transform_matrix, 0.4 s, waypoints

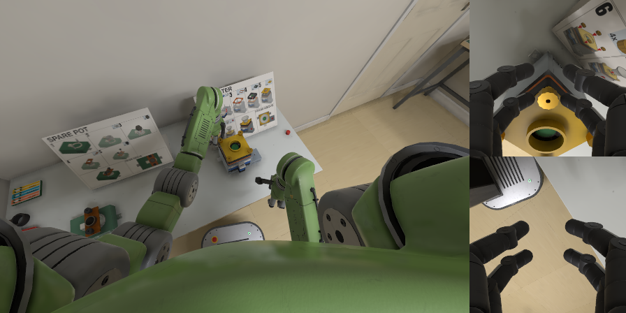R 237 -194 184, 0 0 -100, 95 -32 0, 37, tips 18 -27 146, 18 26 147, -18 26 146, -18 -26 146. L 541 1 162, 0 0 -100, 87 -49 0, 29, tips 19 23 146, 18 -22 147, -18 -22 147, -18 23 146. Base. Camera 94 -11 855, 44 -7 -89, -17 -99 0
right matrix: 0.325 0.946 0.003 0.237 0.946 -0.325 0.000 -0.194 0.001 0.003 -1.000 0.184; gripper: 0.037; thumb: 0.018 -0.027 0.146; index: 0.018 0.026 0.147; middle: -0.018 0.026 0.146; ring: -0.018 -0.026 0.146
left matrix: 0.488 0.873 0.003 0.541 0.873 -0.488 -0.003 0.001 -0.001 0.004 -1.000 0.162; gripper: 0.029; thumb: 0.019 0.023 0.146; index: 0.018 -0.022 0.147; middle: -0.018 -0.022 0.147; ring: -0.018 0.023 0.146
base: 0.000 0.000 0.000

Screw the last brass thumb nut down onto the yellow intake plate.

right thumb: 0.018 -0.027 0.147; middle: -0.018 0.025 0.146; ring: -0.018 -0.025 0.147
left matrix: -0.377 0.926 0.004 0.526 0.926 0.377 -0.001 0.001 -0.002 0.003 -1.000 0.162
